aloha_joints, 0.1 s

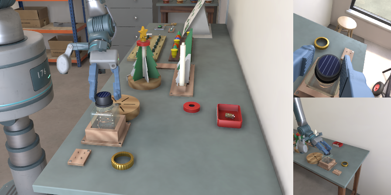R joints 10 45 125 -99 50 -13, 465 -271 136, 9 -79 -61, -99 -12 2, 53. Torso joints 244. Base. Camera 721 -983 500, -13 88 -45, 99 14 -3
[0.183, 0.779, 2.187, -1.727, 0.873, -0.235, 0.58, 0.244, 0.000, 0.000, 0.000]

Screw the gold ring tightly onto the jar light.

[0.184, 0.778, 2.188, -1.728, 0.872, -0.234, 0.64, 0.244, 0.000, 0.000, 0.000]
